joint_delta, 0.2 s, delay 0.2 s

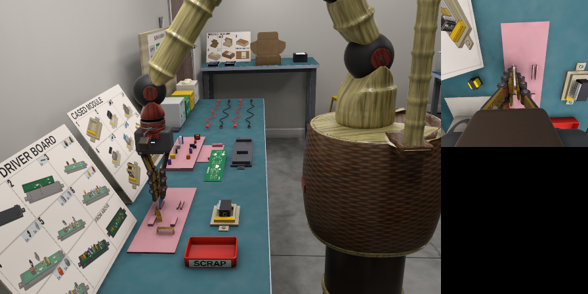R joints -13 28 33 84 1 35 106, 612 141 867, 0 1 -100, -100 5 0, 4. Torso joints 261. Camera 394 1150 1339, 4 -94 -33, -100 -3 -4

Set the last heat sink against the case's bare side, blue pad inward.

R500493497503500507500496
